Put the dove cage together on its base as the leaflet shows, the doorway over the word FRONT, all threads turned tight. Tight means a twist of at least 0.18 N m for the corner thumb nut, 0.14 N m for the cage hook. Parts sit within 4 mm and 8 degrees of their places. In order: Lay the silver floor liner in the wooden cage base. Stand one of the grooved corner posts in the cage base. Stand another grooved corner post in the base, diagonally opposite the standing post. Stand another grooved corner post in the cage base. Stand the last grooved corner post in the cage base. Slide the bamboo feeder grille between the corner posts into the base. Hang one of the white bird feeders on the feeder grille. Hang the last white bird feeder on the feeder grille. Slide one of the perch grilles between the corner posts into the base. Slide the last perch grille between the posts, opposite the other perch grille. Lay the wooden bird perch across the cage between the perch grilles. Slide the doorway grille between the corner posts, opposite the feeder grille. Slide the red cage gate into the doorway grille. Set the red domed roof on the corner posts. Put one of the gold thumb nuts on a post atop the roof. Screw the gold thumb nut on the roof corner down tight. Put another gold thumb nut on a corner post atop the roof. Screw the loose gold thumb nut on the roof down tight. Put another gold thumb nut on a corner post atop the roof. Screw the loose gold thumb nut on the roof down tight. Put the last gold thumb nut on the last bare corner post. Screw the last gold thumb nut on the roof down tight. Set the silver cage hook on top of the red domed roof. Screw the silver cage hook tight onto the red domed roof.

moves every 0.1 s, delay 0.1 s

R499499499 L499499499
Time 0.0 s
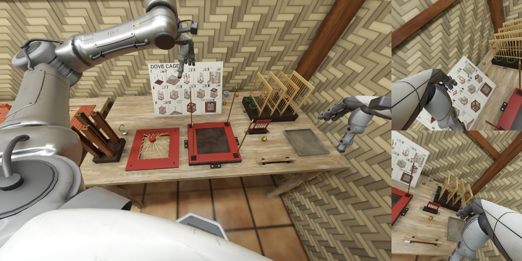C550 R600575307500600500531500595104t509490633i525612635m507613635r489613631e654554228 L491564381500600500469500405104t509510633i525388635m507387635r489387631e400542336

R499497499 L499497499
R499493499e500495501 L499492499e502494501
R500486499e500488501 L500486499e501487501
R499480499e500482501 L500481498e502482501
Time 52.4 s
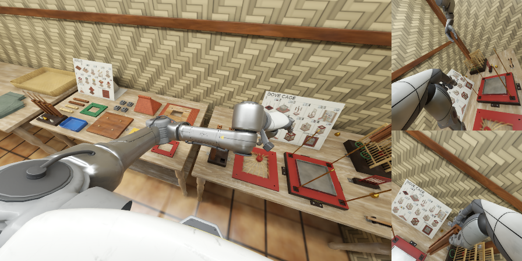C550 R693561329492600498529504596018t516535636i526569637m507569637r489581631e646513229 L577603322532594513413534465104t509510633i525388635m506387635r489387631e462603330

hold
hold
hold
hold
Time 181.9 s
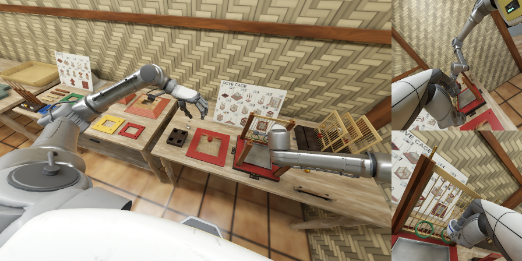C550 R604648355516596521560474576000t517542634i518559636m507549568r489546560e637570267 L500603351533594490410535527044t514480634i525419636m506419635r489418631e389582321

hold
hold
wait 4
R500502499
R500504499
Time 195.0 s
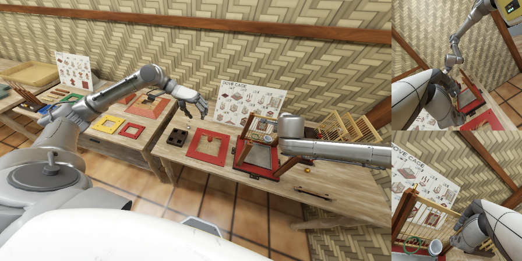C550 R604626355516596521559473576005t516535634i517565635m507547580r489543571e641557265 L500603351533594490410535527044t514480634i525419636m506419635r489418631e389582321

R518468489500497500500e512475479
R525476486500496500500
R531482483499495501500
R537489479499493501500
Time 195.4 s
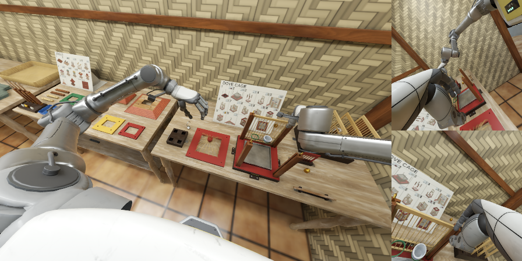C550 R613614350515597521555474579005t516535634i517566635m507547580r489543571e646547255 L500603351533594490410535527044t514480634i525419636m506419635r489418631e389582321

R542495476499492501500
R542501476499493501500e511488456
R538507479499494501500e507491465
R530516484500495501500
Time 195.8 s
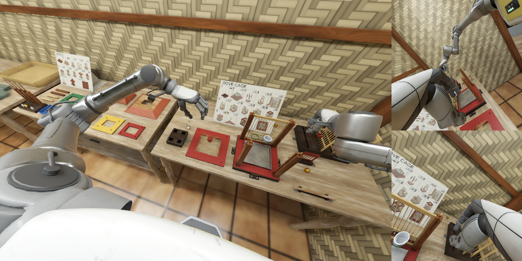C550 R630613341512597521547476585005t516535634i517566635m507547580r489543571e652541236 L500603351533594490410535527044t514480634i525419636m506419635r489418631e389582322

R521527488500496500500
R511536493
R504541497
R500538498e499523510
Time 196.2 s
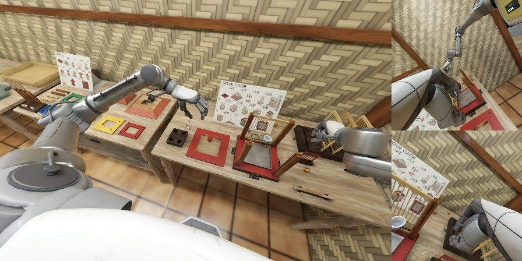C550 R639626337511597521542477587005t516535634i517566635m507547580r489543571e654545229 L500603351533594490410534527044t514480634i525419636m506419635r489418631e389582322

R499528499
R499516499
hold
hold
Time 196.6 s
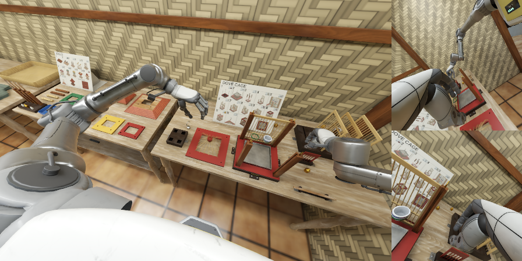C550 R639637337511597521543477587005t516535634i517566635m507547580r489543571e653552231 L500603351533594490410534527044t514480634i525419636m506419635r489418631e389582322

R499499499
hold
hold
hold
R499499500
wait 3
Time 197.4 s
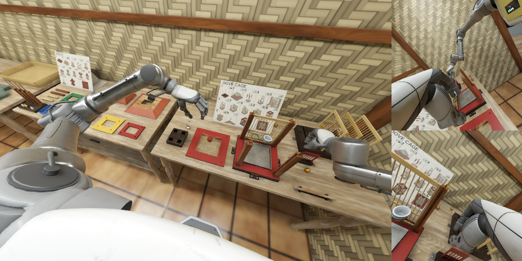C550 R639637337511597521543476587005t516535634i517566635m507547580r489543571e653552231 L500603351533594490410534527044t514480634i525419636m506419635r489418631e389582322

B501498501
B506492504
R500499499 B512484508
B519475513
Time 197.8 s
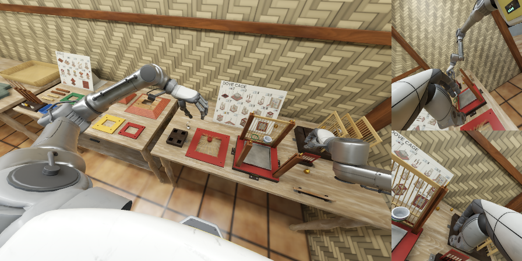C550 R639636337511597521543476587005t516535634i517565635m507547580r489543571e654553231 L501603351533594490410535527044t514480634i525419636m506419635r489418631e390582322

B525468517
B530461520
B533456522
B537452525
